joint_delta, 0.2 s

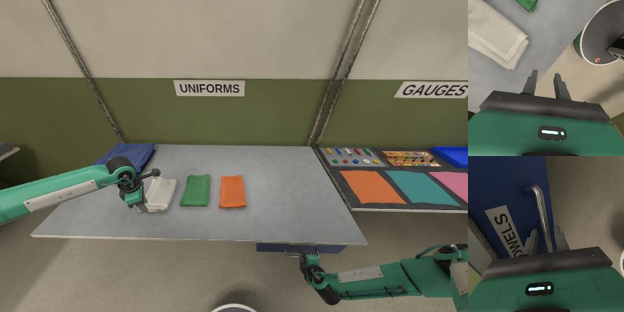R joints 43 52 -120 98 -31 -56 39, 412 -339 683, 71 -2 -70, -70 1 -71, 33. L joints 72 68 -87 113 -102 80 -20, 501 372 989, 0 1 -100, -91 -42 0, 34. Torso joints 761. Base. Head 0 40. Camera 139 0 1562, 76 0 -64, 0 -100 0

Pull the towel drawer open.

R500498502494501504501500 B500500500
